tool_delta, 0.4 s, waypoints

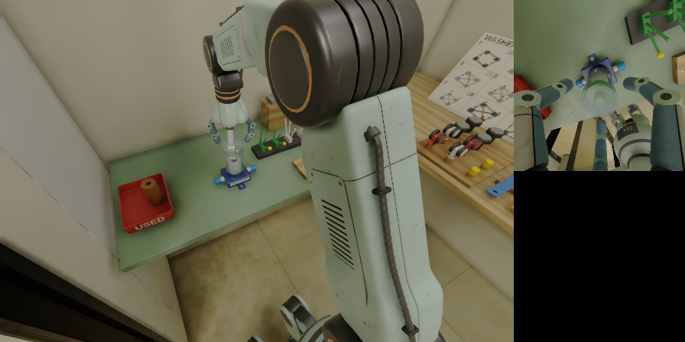R -69 445 516, 0 100 -1, 89 0 -45, 85, tips 0 -51 146, 44 21 146, -42 29 146. Camera 583, 0 73 68, 100 0 0

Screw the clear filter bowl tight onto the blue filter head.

R499500431500500500500t500501500i500504500m499497500
